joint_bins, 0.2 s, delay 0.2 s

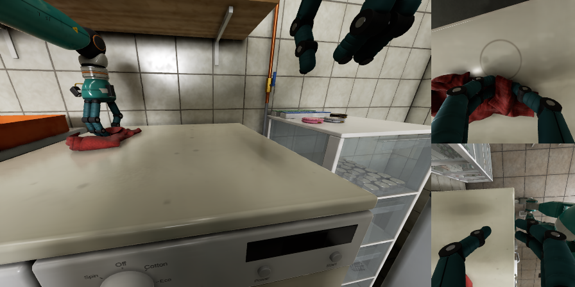R joints 122 78 -64 132 118 -95 -95, 345 -169 165, 0 0 -100, -100 1 0, 40, tips 0 -29 146, 12 28 146, -12 28 146. L joints 116 44 -98 42 -68 83 3, 677 236 18, -2 -1 -100, 96 -29 -2, 26, tips 0 22 146, 12 -21 147, -12 -22 146. Torso joints 398. Base. Head -10 18. Camera 189 -16 118, 94 -16 -31, -17 -99 0

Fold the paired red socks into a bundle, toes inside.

128 128 128 128 128 128 128 80 128 128 128 128 128 128 128 128 128 128 130 128 133 128 127 131 20 128 125 128 128 131 128 128 130 128 128 128 128 128 128 128
